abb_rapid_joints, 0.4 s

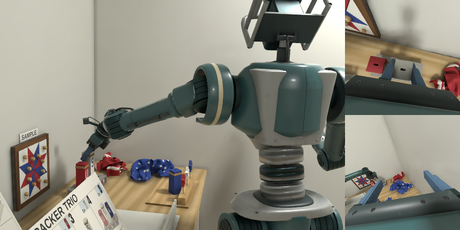R joints 26 19 2 101 80 -62 142, 574 -163 365, 61 79 -7, 78 -62 -10, 110. L joints 51 51 -51 63 -147 76 78, 562 567 146, 22 53 -82, 92 -38 0, 38. Torso joints 493. Base. Camera -960 571 582, 96 -23 -17, -23 -97 3
T_ROB_R: MoveAbsJ [25.9,18.9,1.9,101.5,79.9,-61.9,142.4], vmax, fine, tool0;
T_ROB_R: g_MoveTo 110.0;
T_ROB_L: MoveAbsJ [51.3,51.5,-51.1,63.0,-147.4,76.2,77.6], vmax, fine, tool0;
T_ROB_L: g_MoveTo 37.8;
Set_torso [492.6];
Set_base [0.0,0.0,0.0];

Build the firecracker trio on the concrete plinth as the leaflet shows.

T_ROB_R: MoveAbsJ [26.0,18.9,1.9,101.5,79.9,-62.0,142.4], vmax, fine, tool0;
T_ROB_L: MoveAbsJ [51.1,51.5,-51.1,63.1,-147.5,75.8,77.9], vmax, fine, tool0;
T_ROB_L: g_MoveTo 47.8;
